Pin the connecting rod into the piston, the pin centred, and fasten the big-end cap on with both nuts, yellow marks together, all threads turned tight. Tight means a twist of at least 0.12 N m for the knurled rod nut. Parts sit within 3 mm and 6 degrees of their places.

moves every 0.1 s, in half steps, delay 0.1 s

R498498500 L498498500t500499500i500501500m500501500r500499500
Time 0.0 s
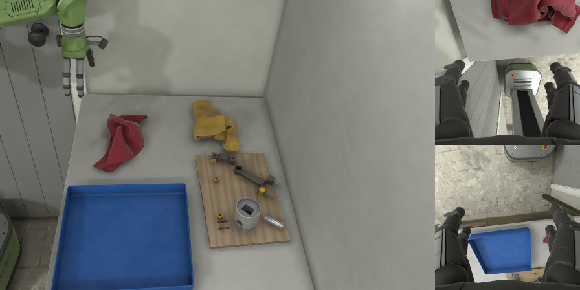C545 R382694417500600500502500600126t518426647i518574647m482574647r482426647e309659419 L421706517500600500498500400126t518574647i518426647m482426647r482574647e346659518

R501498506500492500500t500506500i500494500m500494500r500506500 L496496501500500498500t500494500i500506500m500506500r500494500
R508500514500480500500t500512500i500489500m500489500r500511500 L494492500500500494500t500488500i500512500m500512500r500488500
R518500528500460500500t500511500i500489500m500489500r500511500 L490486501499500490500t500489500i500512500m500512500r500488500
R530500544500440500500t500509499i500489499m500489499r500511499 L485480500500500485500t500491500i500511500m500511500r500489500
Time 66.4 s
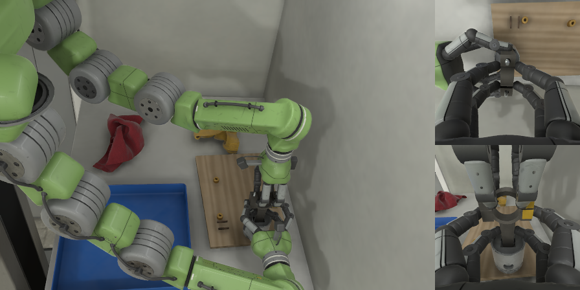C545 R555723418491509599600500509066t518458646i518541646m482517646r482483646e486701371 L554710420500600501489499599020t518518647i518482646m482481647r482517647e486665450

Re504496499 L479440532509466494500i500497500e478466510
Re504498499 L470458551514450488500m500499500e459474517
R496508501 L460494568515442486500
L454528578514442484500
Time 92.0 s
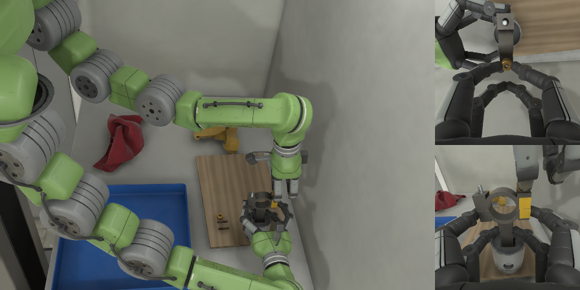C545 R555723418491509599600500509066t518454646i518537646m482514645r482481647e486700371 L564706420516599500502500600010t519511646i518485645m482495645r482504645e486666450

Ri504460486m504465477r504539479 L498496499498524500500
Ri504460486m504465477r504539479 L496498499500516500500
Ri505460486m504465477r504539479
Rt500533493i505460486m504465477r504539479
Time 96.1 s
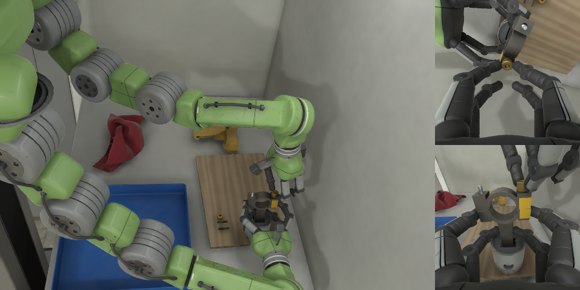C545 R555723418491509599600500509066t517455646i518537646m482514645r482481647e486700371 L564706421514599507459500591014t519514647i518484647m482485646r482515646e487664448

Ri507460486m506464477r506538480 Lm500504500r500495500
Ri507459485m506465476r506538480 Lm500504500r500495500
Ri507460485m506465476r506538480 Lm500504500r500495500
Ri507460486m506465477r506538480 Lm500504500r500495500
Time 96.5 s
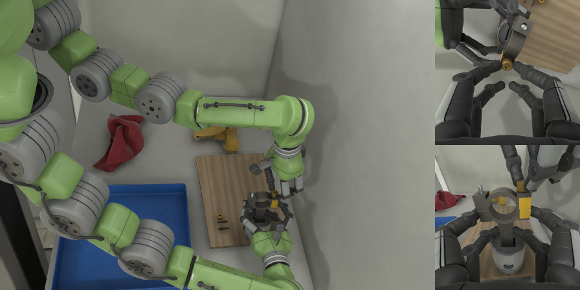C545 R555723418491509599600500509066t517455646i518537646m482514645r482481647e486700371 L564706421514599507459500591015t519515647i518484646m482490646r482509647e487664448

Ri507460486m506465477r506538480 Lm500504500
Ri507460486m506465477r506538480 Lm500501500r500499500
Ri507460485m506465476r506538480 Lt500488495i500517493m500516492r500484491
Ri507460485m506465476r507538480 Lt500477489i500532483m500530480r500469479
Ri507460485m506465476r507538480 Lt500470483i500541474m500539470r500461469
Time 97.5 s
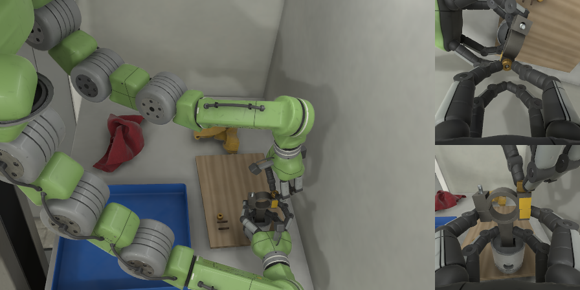C545 R555723418491509599600500509066t517454646i518537645m482514645r482481647e486700371 L564706421514599506464500593010t519512645i518486645m482495645r482504645e487664449

Ri507460486m506465477r507538480 L500498498500526500500
Ri507460485m506465476r507538480 L498498499498526500500
Ri507460485m506465476r507538480 L498498499498520500500
Ri507460485m506465476r507538480 L498498500500510498500
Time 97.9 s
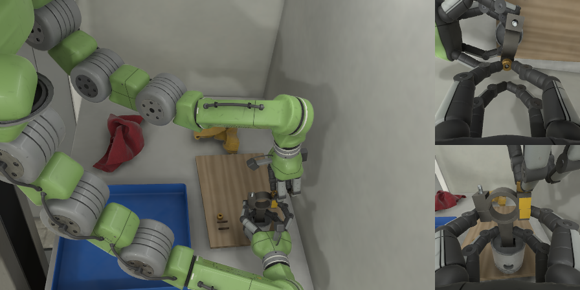C545 R555723418491509599600500509066t517454646i518537645m482514645r482481647e486700371 L564706420515599503483500598010t520512645i518486646m482495645r482504645e487665449

Ri507461486m506465477r507538480
Ri507461486m506465477r507538480
Ri507460486m506465477r507538480
Ri507460485m507465476r507538480 L498498500500510502500
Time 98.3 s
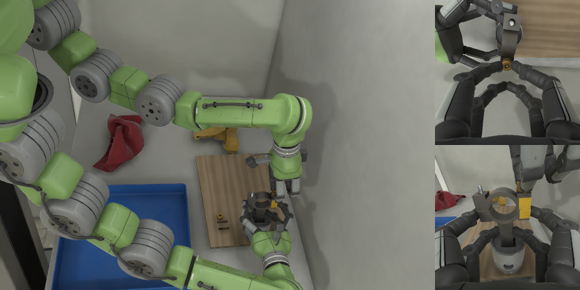C545 R555723418491509599600500509066t517454646i518537645m482514645r482481647e486700371 L564706420516599502487500599010t520512645i518486646m482495645r482504645e486666449

Ri508460485m507465476r507538480 L498498499500524502500
Ri508460485m507465476r507538480 L499498496500534500500
Ri508461486m507465477r507538480 L497498497500538500500
Ri508461486m507465476r507538480 L497498497498540500500
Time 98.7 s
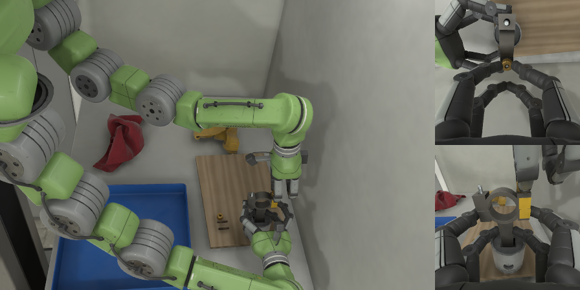C545 R555723418491509599600500509066t517454646i518537645m482514645r482481647e486700371 L564706420516599500501499600010t520512645i518486646m482495645r482504645e487666449

Ri508460485m507465476r507538480 L497498497498540500500
Ri508460485m507465476r507538480 L497498497500538500500t498473484i501540474
R496506501i508460485m507465476r507538480 L497498497500538500500i501540473
Ri508461486m507465476r508538480 L497498497500530500500i501540473
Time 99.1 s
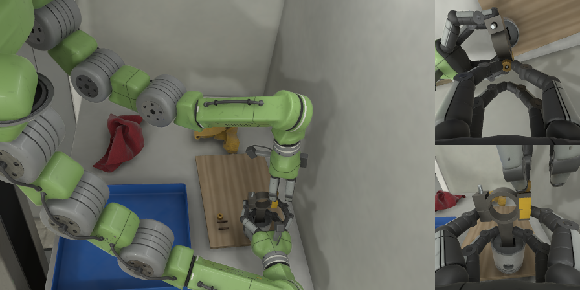C545 R555723418491509599600500509066t517454646i518537645m482514645r482481647e486700371 L564706419515599496530500595010t520511645i518486646m482495645r482504645e487667450

Ri508461486m507465476r508538480 Li502540473
Ri508460485m507465476r508538480 L496498501500504500500i502540473
Ri508460485m507465476r508538480 Li502540473
Ri508460485m507465476r508538480 Li502540473
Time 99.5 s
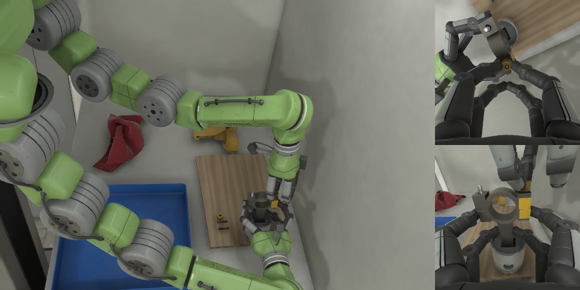C545 R555723418491509599600500509066t517454646i518537645m482514645r482480647e486700371 L564706418514599494542500591010t520512645i518486646m482495645r482504645e487668451

Ri508461486m507465477r508538480 Lt499486493i501523489m500521488r500479488
Ri508461486m507465477r508538480 Lt501500500i500501500m500501500r500499500
Ri508461486m507465476r508538480 L499496502t500501500i500499500m500499500r500501500
Ri508460486m507465477r508538480 Lt500501500i500498500m500499500r500501500
Ri508461486m507465476r508538480 L499492502t499501499i500499499m500499499r500501499
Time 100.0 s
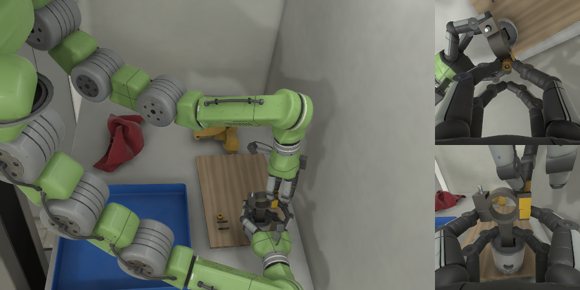C545 R555723418491509599600500509066t517454646i518537645m482514645r482481647e486700371 L564706418514599494542500591014t521514646i518484646m482492646r482506646e487667451

Ri508461486m507465476r508538480 L499484502500502500500t499502499i500498499m500498499r500502499
Ri508461486m507465476r508538480 L493472514498508499500t499509500i500492500m500488500r500513500
Ri508460486m507465477r508538481 L488464534495518497500t499508501i500493501m500487501r500515501
Ri508460486m507465477r508538481 L475470556493530498500t499505501i500496501
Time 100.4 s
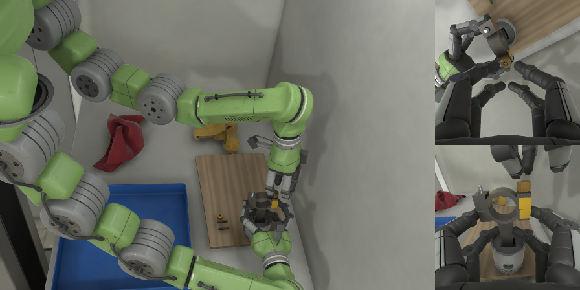C545 R555723418491509599600500509066t517454646i518537645m482514645r482481647e486700371 L563701420515599492546500589024t520519645i518479646m482487645r482512645e487667451

Ri508461486m507465476r508538480 L459488574493544496500t499501501m500494501r500507501
Ri509461486m507465476r508538480 L443516575492550492500
Ri509461486m507465476r508538480 L430540555489550490500r500502500
Ri509460486m507465477r508538481 L424560526492546492500m500499500e429570537
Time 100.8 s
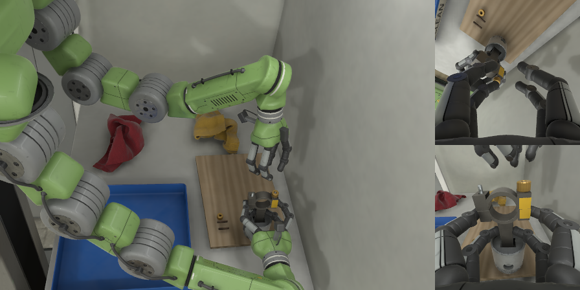C545 R555723418491509599600500509066t517454646i518537645m482514645r482481647e486700371 L554701433516597481572502570029t518522646i518477647m482478646r482522647e480675462

Ri509460486m507465477r508538481e502502500 L425574499494538493500e459532517
Ri509461486m508465476r508538480e500504500 L432582478497526495500e434570509
Ri509461486m508465476r508538480e500500500 L440588468497514497500e444582500
Ri509461486m508465476r508538480 L452590467
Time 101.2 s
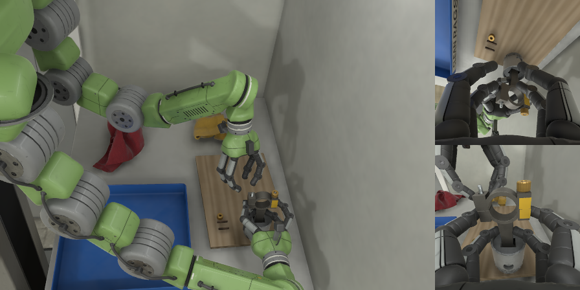C545 R555723418491509599600500509066t517454646i518537645m482514645r482481647e486700371 L539717432516595473586500550029t518522647i518477647m482478646r482523646e465690467

Ri509460486m508465477r508538481 L465592470
Ri509460485m508465476r508538480 L476580479
Ri509460486m508465477r508538480 L487556489
Ri509461486m508465476r508538480 L495534495
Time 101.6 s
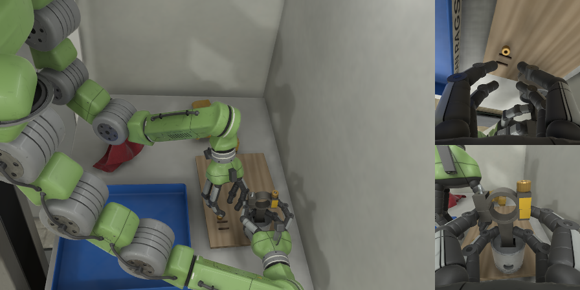C545 R555723418491510599600500509066t517454646i518537645m482514645r482481647e487700371 L532735426515595473587500549029t518522647i518477647m482478646r482523646e456702467

Ri509461486m508465476r508538480
Rt500533493i509460486m508465477r508538480 L498502500
Ri509460485m508465476r508538480
Ri509460486m508465477r508538480
Rt500527496i508468491m508471483r508532486 L498502500
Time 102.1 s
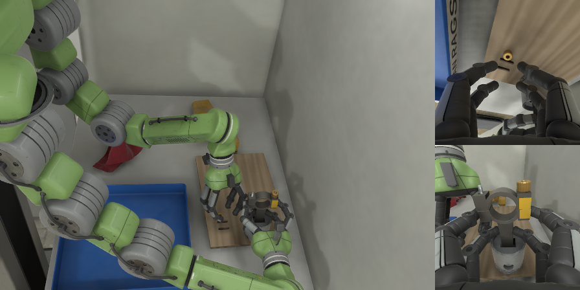C545 R555723418491510599600500509066t517455646i518537645m482514645r482481647e487700371 L532738426515595473587500549029t518522647i518477647m482478646r482523646e454704467

Rt500523497i508473493m507475486r508527489 L498512500
R498506500499500502500t500520498i508477495m507479489r507524491 L498522500
Rt500518498i507480496m507481490r506522492 L500530500
R500506502499500504500t500517499i506482497m507483492r505520493 L500528502t500495500i500505500m500505500r500495500
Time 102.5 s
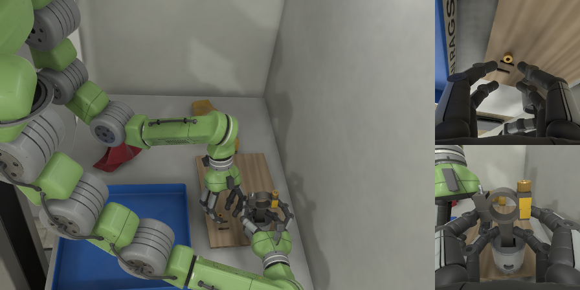C545 R555723418491510599600500509067t517454646i518538645m482515645r482481647e487700371 L532740426515595473587500549029t518522647i518477647m482478646r482523646e454705467

R500506502499500504500t500515499i506483498m506484493r505518494 L499520502
R500506500499500504500i506484498m506485493r505518494 L499512502t500495500i500505500
Rt500514499i505485498m506485494r505517495 Lt500495500i500505500m500505500r500495500
R499506502499500502500t500513499i505485498m505486494r504516495 Lt500495500i500505500m500505500r500495500
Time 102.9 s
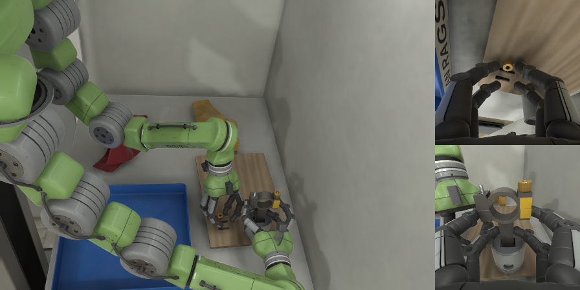C545 R555723418491509599600504509068t517455647i518539646m482516645r482481647e488699371 L532745426515595473587500549019t518517647i518482647m482482646r482518646e453707468

Ri505485498m505486494r504516495 Lt500495500i500505500
Ri505485498m505485494r504516495 Lt500497500i500502500m500505500r500495500
Ri505485498m505485494r504515495 Lt500501500i500500499m500505500r500495500
Ri505485498m505486494r504515495 Lm500505500r500495500
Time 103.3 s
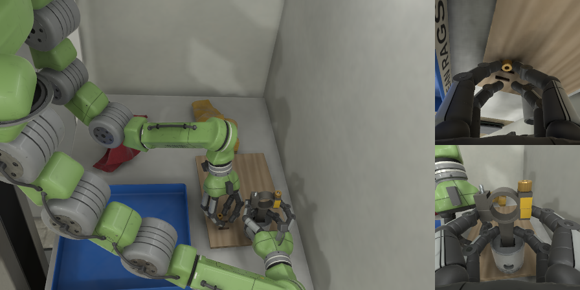C545 R556723418491509599599505509068t518455647i518539646m482516645r482481647e488699371 L532745426515595473587500549014t518514647i518484647m482487646r482514646e453707468

Rt500512499i505485498m505486494r504515495 Lt500501500m500505500r500495500
Ri505485498m505486494r504515495 Lm500505500r500495500
Ri505485498m505486494r504515495 Li500499500m500505500r500495500
Ri505485498m505486494r504515495 Lt500497499i500503499m500503498r500497498
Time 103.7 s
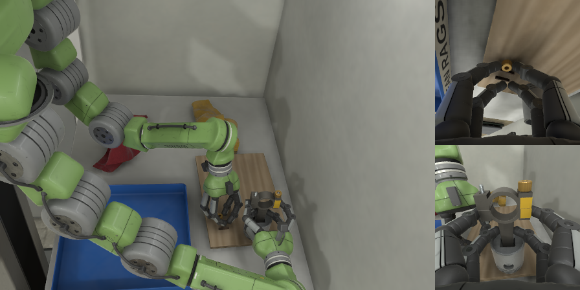C545 R556723418491509599599505509068t518455647i518539646m482516645r482481647e488699371 L532745426515595473587500549015t518514647i518483646m482492647r482508647e453707468

Ri505485498m505486494r504515495 Lt500493497i500509497m500508495r500492495
Ri505485498m505486494r504515495 Lt500489496i500516495m500514493r500486493
Ri505485498m505486494r504515495 Lt500489496i500515495
Ri505485498m505486494r504515495 Lt500493498i500510497m500509496r500491496
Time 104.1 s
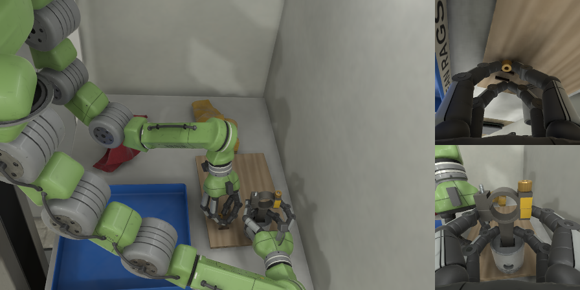C545 R556723418491509599599505509068t518455647i518539646m482516645r482481647e488699371 L532745426515595473587500549011t518512646i518485646m482495645r482506645e453707468

Ri505485498m505486494r504515495 Lt500496499i500505498m500505498r500495498
Ri505485498m505486494r504515495
Ri505485498m505486494r504515495 L500492502500498500500t500494498i500508497m500507497r500492497
Ri505485498m505486494r504515495 L501480506500492502500t500493497i500511496m500509496r500491496
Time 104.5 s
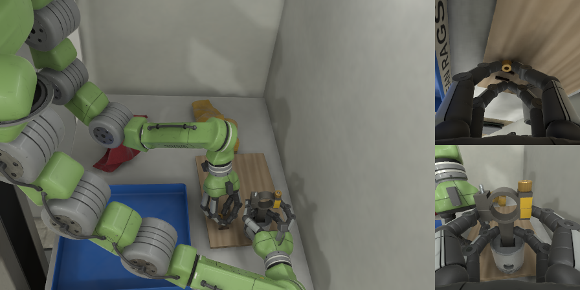C545 R556723418491509599599505509068t518455647i518539646m482516645r482481647e488699371 L532745426515595473587500549012t518512646i518484646m482494646r482506646e453707468

Ri505485498m505486494r504515495 L506458515501476506500t500496498i500506498m500505498r500495498
Ri505485498m505486494r504515495 L513434526503456512500r500495498
Ri505485498m505486494r504515495 L519418534506440515500t500495498i500507497m500506497r500494497
Ri505485498m505486494r504515495 L525412541508426516500t500494498i500509497m500508497r500492497
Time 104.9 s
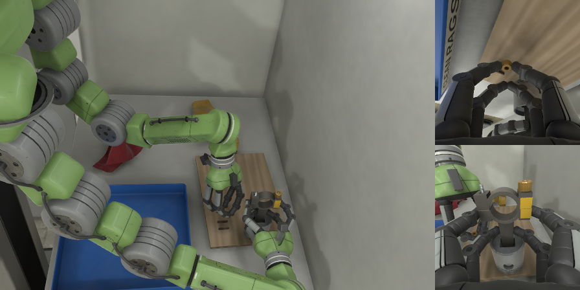C545 R556723418491509599599505509068t518455647i518539646m482516645r482481647e488699371 L533737429515596477577503564012t518513646i518484646m482494646r482506646e455703467

Ri505485498m505486494r504515495 L526412539508420516500t500493498i500510497m500509496r500491496
Ri505485498m505486494r504515495 L529410532509416512500t500492497i500511496m500511495r500489495
Ri505485498m505486494r504515495 L532412521511414510500t500491496i500513495m500512494r500488494
Ri505485498m505486494r504515495 L533414506510412506500t500490495i500514494m500513493r500487493
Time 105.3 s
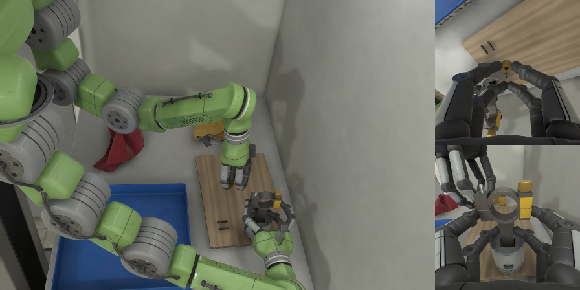C545 R556723418491509599599505509068t518455647i518539646m482516645r482481647e488699371 L539718437514599491529504596012t518512647i518484646m482494646r482506646e464687465

Ri505485498m505486494r504515495e500498500 L529424491511410501500t500490496e533394469
Ri505485498m505486494r504515495e502500500 L524436473512408499500e531400461
Ri505485498m505486494r504515495 L519452460513408495500t500491496r500487494
Ri505485498m505486494r504515495 L514470451512410491500
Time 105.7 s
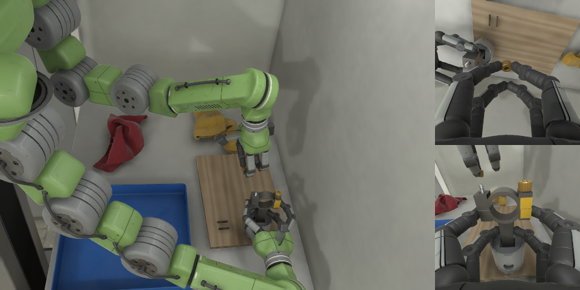C545 R556723418491509599599505509068t518455647i518539646m482516645r482481647e488699371 L546701436512599508463497593011t518512646i518485646m482495645r482506645e471666458

Ri505485498m505486494r504515495 L512488449511412487500e524456448
Ri505485498m505486494r504515495 L507508455512416482500e522480451
Ri505485498m505486494r504515495 L504520468510430483500e519496460
Ri505485498m505486494r504515495 L499520482507452488500e512502474
